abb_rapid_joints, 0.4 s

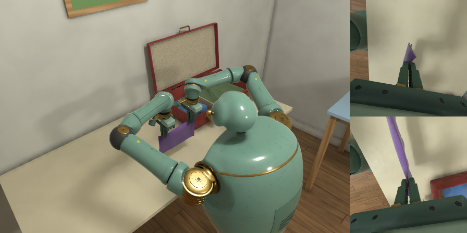R joints 124 31 -102 106 -108 101 -48, 491 -118 219, 10 -1 -99, 99 -2 10, 6. L joints 120 22 -96 99 135 -106 19, 493 59 219, 10 0 -100, 99 -2 10, 4. Torso joints 256. Base. Camera -329 657 1037, 63 -52 -57, -66 -75 -4
T_ROB_R: MoveAbsJ [124.4,31.4,-101.8,105.6,-108.0,101.5,-48.2], vmax, fine, tool0;
T_ROB_R: g_MoveTo 5.8;
T_ROB_L: MoveAbsJ [119.6,22.0,-95.9,99.3,134.9,-105.8,18.7], vmax, fine, tool0;
T_ROB_L: g_MoveTo 4.4;
Set_torso [256.2];
Set_base [0.0,0.0,0.0];

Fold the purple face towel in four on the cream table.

T_ROB_R: MoveAbsJ [120.9,27.5,-104.0,93.1,-109.1,98.4,-55.4], vmax, fine, tool0;
T_ROB_R: g_MoveTo 6.9;
T_ROB_L: MoveAbsJ [114.4,18.7,-95.1,87.0,129.6,-105.8,10.2], vmax, fine, tool0;
T_ROB_L: g_MoveTo 0.0;
Set_base [-0.1,0.2,0.0];
